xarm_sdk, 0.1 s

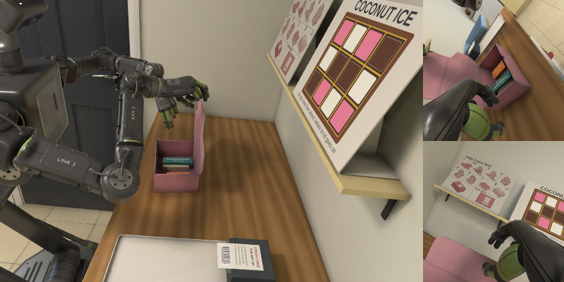R 552 34 325, 63 26 -73, 76 -1 65, 35, tips 15 21 125, 24 71 125, 6 71 126, -10 40 66, -21 39 59. L 463 239 131, 34 3 -94, -12 99 -1, 36, tips 15 -21 124, 23 -71 126, 7 -72 125, -10 -40 66, -21 -39 59. Base. Camera 445 -849 706, 16 84 -51, 99 -13 10
right.set_servo_cartesian([551.7, 33.6, 324.8, 138.6, -11.8, 99.7])
right.set_gripper_position(311)
right.move_thumb(15.0, 21.2, 124.5)
right.move_index(24.0, 71.5, 125.3)
right.move_middle(6.1, 71.2, 125.6)
right.move_ring(-9.5, 39.9, 66.1)
right.move_little(-21.4, 39.2, 59.5)
left.set_servo_cartesian([463.0, 238.6, 130.9, -179.5, 20.0, -172.6])
left.set_gripper_position(314)
left.move_thumb(14.9, -21.1, 124.3)
left.move_index(23.2, -70.9, 125.7)
left.move_middle(6.6, -72.3, 125.3)
left.move_ring(-9.7, -39.8, 66.4)
left.move_little(-21.1, -39.4, 59.2)
base.move(0.0, 0.0, 0.0)

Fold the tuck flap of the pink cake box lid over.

right.set_servo_cartesian([559.1, 34.5, 314.6, 138.6, -11.9, 99.8])
right.set_gripper_position(201)
right.move_thumb(16.0, 32.2, 122.5)
right.move_index(23.0, 66.5, 124.3)
right.move_middle(6.1, 65.2, 123.6)
right.move_ring(-9.5, 40.9, 64.1)
right.move_little(-21.4, 39.2, 57.5)
left.set_servo_cartesian([463.9, 196.9, 116.3, -179.4, 26.5, -177.6])
left.set_gripper_position(214)
left.move_thumb(15.9, -31.1, 122.3)
left.move_index(23.2, -64.9, 123.8)
left.move_middle(5.6, -67.3, 123.3)
left.move_ring(-9.7, -40.8, 64.4)
left.move_little(-21.1, -39.4, 58.2)
base.move(0.0, -0.1, 0.0)
